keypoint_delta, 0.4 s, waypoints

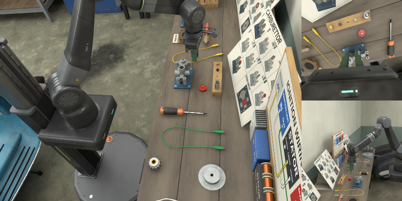R 60 765 809, 0 100 0, -35 0 -94, 18. Base. Camera 1732, -14 78 61, 98 18 0

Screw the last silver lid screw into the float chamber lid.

R577537454481500502518499497 B500500500
